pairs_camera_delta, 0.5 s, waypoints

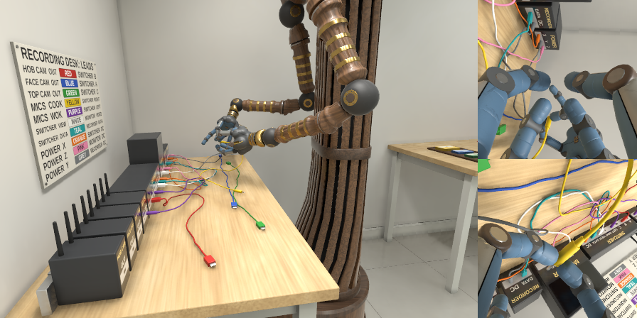R -103 -89 1564, -33 83 -45, -42 -56 -72, 6, tips 0 -13 162, 116 0 177, 0 13 162, -116 0 177. L -88 -82 1367, -81 3 58, -51 -53 -68, 29, tips 0 25 179, 24 0 179, 0 -24 179, -24 0 179. Base. Camera 436, -3 -97 -25

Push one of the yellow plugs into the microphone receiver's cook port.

R: position x=-33 y=+3 z=-111 rotation rx=-29.6 ry=-15.6 rz=+5.6 grip=-6 thumb thumb_x=+0 thumb_y=+6 thumb_z=-4 index index_x=+0 index_y=+0 index_z=+0 middle middle_x=+0 middle_y=-8 middle_z=-6 ring ring_x=+0 ring_y=+0 ring_z=+0 | L: position x=+0 y=+0 z=+0 grip=+1 thumb thumb_x=+0 thumb_y=+0 thumb_z=+0 index index_x=+1 index_y=+0 index_z=+0 middle middle_x=+0 middle_y=-1 middle_z=+0 ring ring_x=+0 ring_y=+0 ring_z=+0 | base forward=+0 left=+0 turn_left=+0.0
